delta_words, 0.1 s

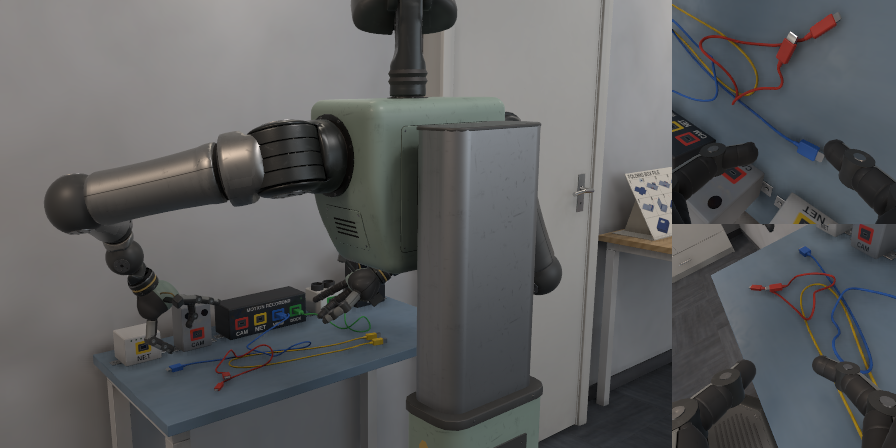R -29 524 1525, -78 57 -26, -20 17 96, 46, tips 0 -32 145, 23 103 129, 0 31 147, -23 102 129. L -351 542 1453, 40 86 32, -58 50 -64, 50, tips 0 41 140, 23 -102 129, 0 -27 131, -23 -101 130. Base. Camera 1423, 0 20 98, 100 1 0

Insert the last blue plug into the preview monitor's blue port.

R left 12 up 8 away 26 tipnear 1 cw 2 tipright 1 open 1t500499500i500500501m500500500r500500500 L left 5 down 7 away 6 tipaway 4 cw 12 tipleft 6 close 10t500490489i500500501m500503500r500498498 B500500500
